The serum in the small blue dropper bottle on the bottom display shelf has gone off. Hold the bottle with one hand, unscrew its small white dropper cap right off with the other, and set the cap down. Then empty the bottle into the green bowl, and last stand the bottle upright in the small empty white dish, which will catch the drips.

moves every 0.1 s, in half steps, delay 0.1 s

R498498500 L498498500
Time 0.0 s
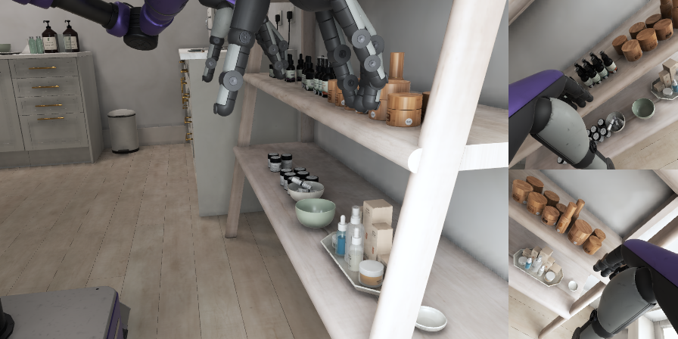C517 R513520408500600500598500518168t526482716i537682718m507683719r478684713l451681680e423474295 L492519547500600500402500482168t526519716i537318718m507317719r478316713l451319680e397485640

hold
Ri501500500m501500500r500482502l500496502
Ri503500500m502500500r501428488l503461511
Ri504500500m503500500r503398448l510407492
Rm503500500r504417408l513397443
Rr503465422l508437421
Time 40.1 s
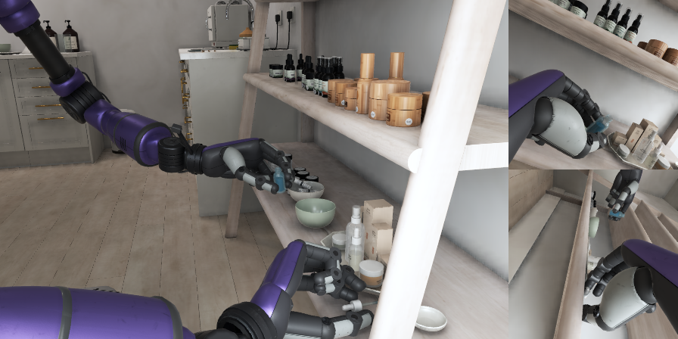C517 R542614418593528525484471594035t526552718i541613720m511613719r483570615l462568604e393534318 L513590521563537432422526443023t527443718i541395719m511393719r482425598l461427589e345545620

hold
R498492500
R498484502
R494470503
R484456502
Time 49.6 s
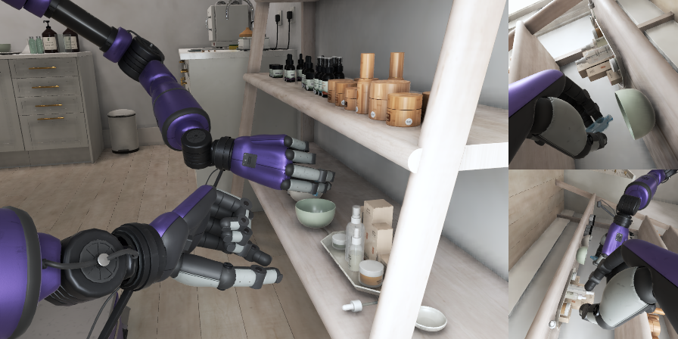C517 R502594420588541523483482597014t526554718i538612720m503576629r482570616l463568604e367519290 L540589522587526541455511589023t527443718i541395719m511393719r482425598l461427589e402510612

L500496514468494506500
L501498524453492510500
L502500530441492511500
L502502532437492512500e466522522
L502500532437492510500e466524518
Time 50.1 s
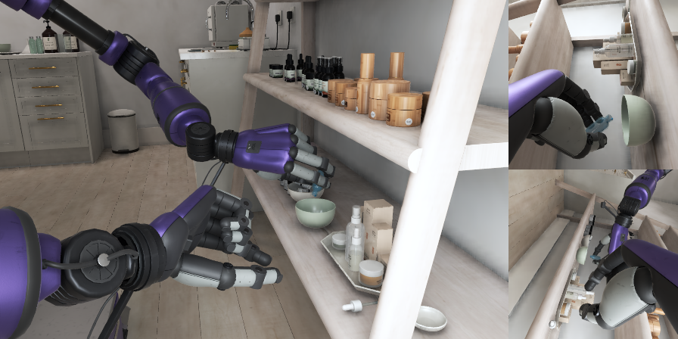C517 R502594420588541523483482597014t526554718i538612720m503576629r482570616l463568604e367519290 L540590527581549531447540575023t527443718i541395719m511393719r482425598l461427589e396513617

Rr501501500 L499502528437490510500
L495504527437490510500
L493504525439490509500
L490502521439490509500
L481498512439488509500
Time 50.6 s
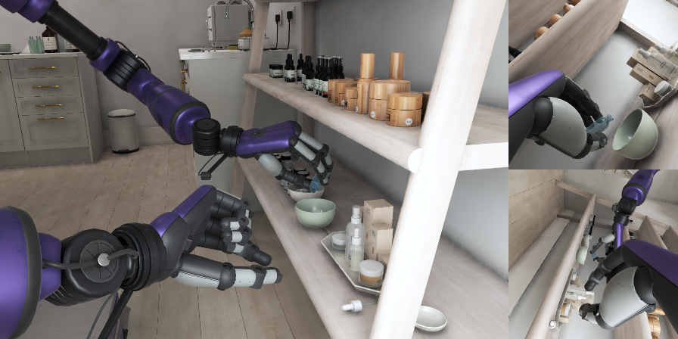C517 R502594420588541523483482597014t526554718i538612720m503576629r483570616l463568604e367519290 L539593532572570500435567535023t527443718i541395719m511393719r482425598l461427589e384519625

R496496502r499500500 L470496506439488509500e457542493
R494488519 L459492497439488509500e453542492
R489480542496500502500 L455490491439488509500
R484468564494500503500 L453490479439490511500
R481460577495500505500 L454496465439492513500
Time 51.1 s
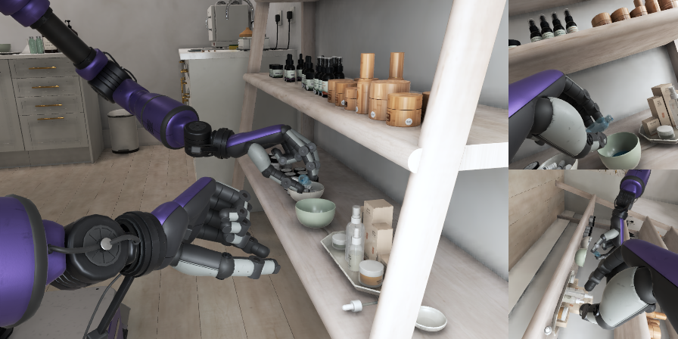C517 R500590428588543522483485597014t526554718i538612720m503576629r482570616l463568604e368521293 L528591529563566460424562482023t527443718i541395719m511393719r482425598l461427589e366531628

R480458583495498505500 L455502441441496515500
R478458587497496504500 L456508419444498519500
R476460585497496506500 L461510406448500518500
R478458585497496506500 L460510402450500518500
R478458587497494506500e562520547 L460512402452502520500
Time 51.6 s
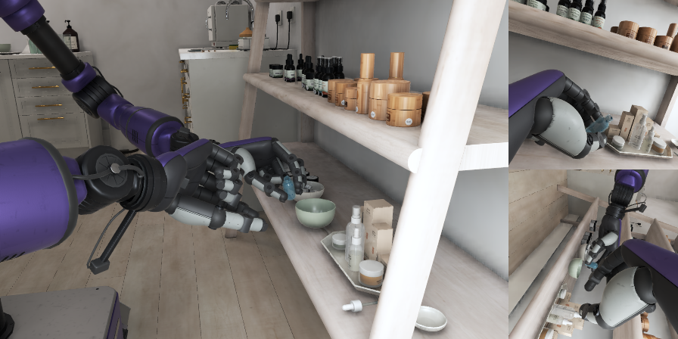C517 R496581449586548519484490598014t526554718i538612720m503576629r482570616l463568604e374527300 L517591508554548431416533457023t527443718i541395719m511393719r482425598l461427589e358541620

R478460587497494504500e563522553 L462512404454502518500
R484464588498496504500 L468510417461502515500
R492472588499496506500 L470510435469502512500
R506490568498496504500 L481504456477500509500
R515508544500496502500r501500500 L484504468485500508500
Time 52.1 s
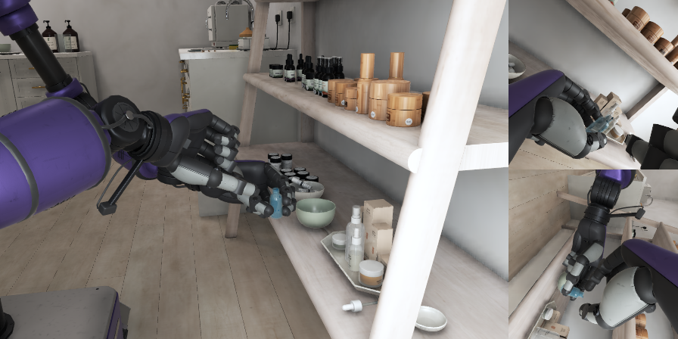C517 R493573472584552517483495598014t526554718i538612720m503576629r482570616l463568604e386537317 L508594485546525415412501452023t527443718i541395719m511393719r482425598l461427589e349553602

R517518522502494502500 L492498481
R517516508
R508512501
R502506498
Rr499500500 L498498500
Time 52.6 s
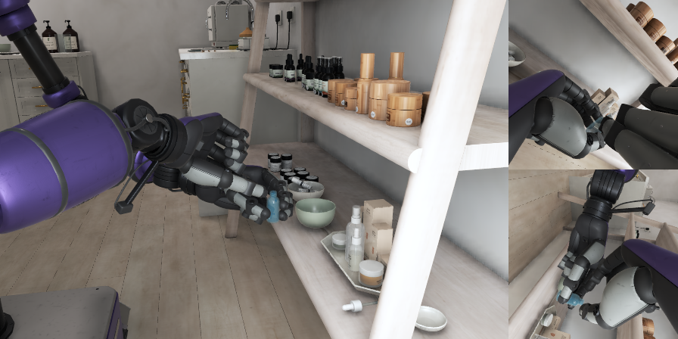C517 R497577477583553518482495598014t526554718i538612720m503576629r483570616l463568604e392538323 L507594482546523414412497452023t527443718i541395719m511393719r482425598l461427589e348554598

R498498498
Rt500501500i496500499
R506502501i497499499
R517508504500500502500
R525516507i498501500
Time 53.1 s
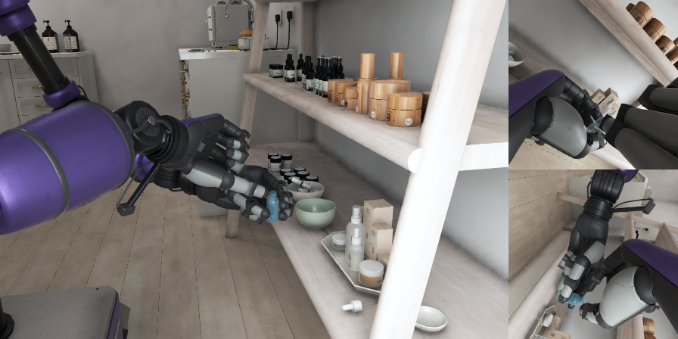C517 R498577477583553519481494598013t526555718i536612720m503576629r482570616l463568604e393537322 L507594482546523414412497452023t527443718i541395719m511393719r482425598l461427589e348554598

R529518507500500502500
R525514505
R519512504t501502499i499503499m500501500r501501499
R514510502t501507498i500498498m500501497r501501497l501501498
R508506503t500499500i499498500m499500501r501500500l501500500
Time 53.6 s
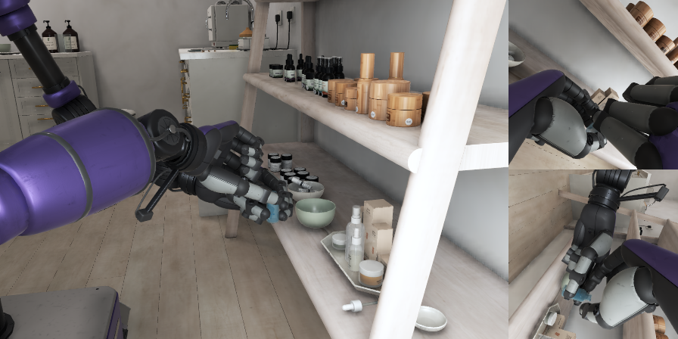C517 R505582479582554519482494598012t527557717i536613719m504576629r483570616l463568604e398536325 L507594482546523414412497452023t527443718i541395719m511393719r482425598l461427589e348554598

R502502502r500500501
Rt499496501i498498501
R498498498t500502500i498504500m500501501
Rt500509498i499498498m500501497r500501496l500501497
Rt500505500i498500500m500501501r499500500l500500501
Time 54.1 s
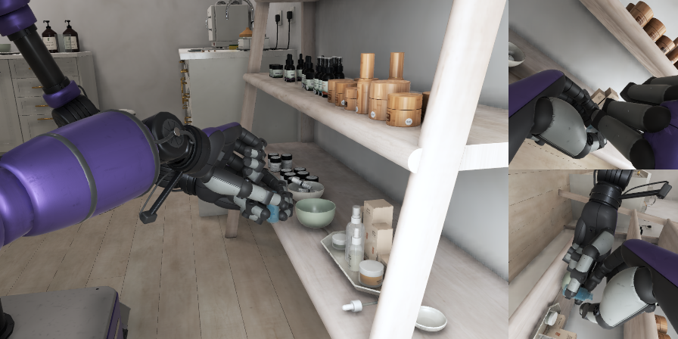C517 R506583479582554519481494598011t526559717i536614719m504576629r483571615l463569603e399536326 L507594482546523414412497452023t527443718i541395719m511393719r482425598l461427589e348554598

Ri499502500r500500501l500500501
Rt500500501
Rt500503500
Rt500504500i499502500
Rt500504500
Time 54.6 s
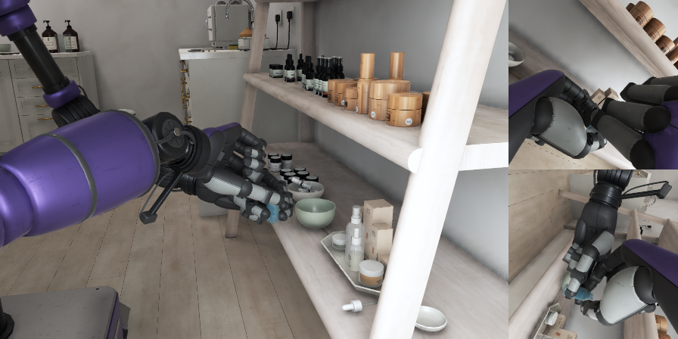C517 R506583479582554519481494598007t526563717i536616719m504576630r483571616l463569604e399536326 L507594482546523414412497452023t527443718i541395719m511393719r482425598l461427589e348554598

Rt500503500
Rt500503500i499502500
Rt500503500
Rt500503500i499506500
Rt500503500i499506500
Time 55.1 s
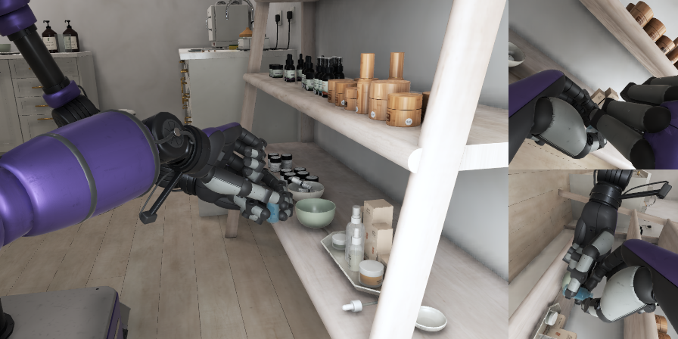C517 R506583479582554519481494598004t527568718i536619719m504576630r483571616l463569604e399536326 L507594482546523414412497452022t527443718i541395719m511393719r482425598l461427589e348554598

Rt500503498i499499499m499500499r500500498l501500499
Rt501509496i500490498m499500495r500500495l501501495
Rt501514495i501485497m500499494r500500495
Rm500499494r500500495l501501496
Rm500499494r500501495l501501496
